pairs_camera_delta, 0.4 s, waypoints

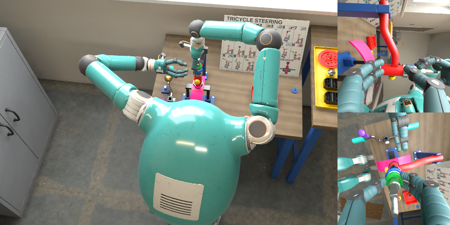R 131 -216 1758, 6 52 85, 33 -82 47, 27, tips 0 -23 145, 12 20 146, -12 22 146. L 76 -213 1869, 99 11 -13, -5 -51 -86, 42, tips 0 30 146, 12 -29 147, -12 -29 147. Base. Camera 1704, -7 -52 -85

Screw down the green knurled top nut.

R: position x=+1 y=+0 z=-1 rotation rx=+0.9 ry=+7.1 rz=+11.6 grip=-15 thumb thumb_x=+0 thumb_y=+21 thumb_z=-9 index index_x=+0 index_y=-13 index_z=-5 middle middle_x=+0 middle_y=-17 middle_z=-6 | L: position x=+0 y=+0 z=+0 grip=+1 thumb thumb_x=+0 thumb_y=+0 thumb_z=+0 index index_x=+0 index_y=+1 index_z=+0 middle middle_x=+0 middle_y=-1 middle_z=+0 | base forward=+0 left=+0 turn_left=+0.0
